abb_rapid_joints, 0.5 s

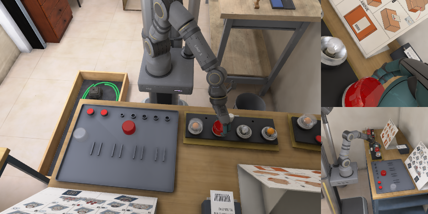R joints -33 14 10 110 -39 26 54, 435 293 957, 2 1 -100, 95 30 2, 49, tips 13 8 104, 20 69 105, 6 70 104. Torso joints 514. Base. Camera 871 110 1735, -55 -8 -83, -10 99 -3
MoveAbsJ [-32.5,13.5,9.9,109.6,-38.8,26.5,54.4], vmax, fine, tool0;
g_MoveTo 49.3;
Set_thumb [12.8,8.0,104.3];
Set_index [20.5,69.5,104.6];
Set_middle [5.6,70.2,103.6];
Set_torso [513.8];
Set_base [0.0,0.0,0.0];

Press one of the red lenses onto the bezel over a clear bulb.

MoveAbsJ [-31.6,12.5,11.0,109.3,-36.1,28.5,51.3], vmax, fine, tool0;
g_MoveTo 34.5;
Set_thumb [18.0,56.0,86.5];
Set_index [17.9,45.6,100.2];
Set_middle [5.2,48.0,98.0];
Set_torso [512.7];
Set_base [0.0,0.1,0.0];
